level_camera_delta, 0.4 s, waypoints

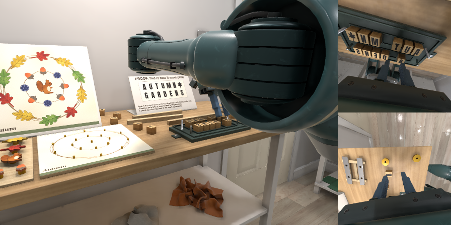R 347 156 856, 0 100 1, 68 0 -73, 36. L 178 174 696, 24 88 -40, 85 1 53, 28. Base. Camera 234, 0 25 97, 100 -2 0

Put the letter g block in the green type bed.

R436517495500424500500 L397480455516485517500 B500500500
